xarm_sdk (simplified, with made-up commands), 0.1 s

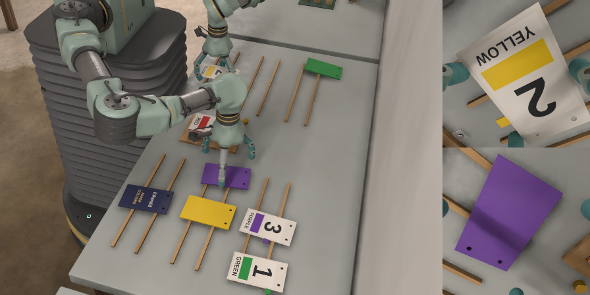R 472 -272 50, 1 0 -100, -14 99 0, 132, tips 0 -76 148, 64 37 148, -62 36 148. L 330 82 64, 0 0 -100, -1 100 0, 99, tips 0 61 146, 48 -28 146, -48 -28 147. Base. Camera 717 -1149 968, -21 69 -69, 95 30 2
right.set_servo_cartesian([471.7, -271.9, 50.3, -179.9, 0.4, -172.0])
right.set_gripper_position(788)
right.move_thumb(0.0, -76.2, 147.6)
right.move_index(63.6, 36.6, 147.8)
right.move_middle(-62.4, 36.2, 147.6)
left.set_servo_cartesian([329.6, 81.5, 64.4, 179.8, 0.1, -179.4])
left.set_gripper_position(590)
left.move_thumb(0.0, 61.3, 146.2)
left.move_index(47.5, -28.5, 146.4)
left.move_middle(-47.5, -28.0, 146.5)
base.move(0.0, 0.0, 0.0)

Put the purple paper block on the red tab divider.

right.set_servo_cartesian([471.6, -272.2, 50.1, -179.9, 0.3, -172.0])
right.set_gripper_position(799)
right.move_thumb(0.0, -76.2, 146.6)
right.move_index(66.6, 38.6, 146.8)
right.move_middle(-66.4, 38.2, 146.6)
left.set_servo_cartesian([340.0, 38.3, 89.3, 180.0, 0.1, -179.4])
left.set_gripper_position(579)
left.move_thumb(0.0, 59.1, 146.3)
left.move_index(47.6, -27.0, 146.6)
left.move_middle(-47.6, -26.7, 146.6)
base.move(0.0, 0.1, 0.0)
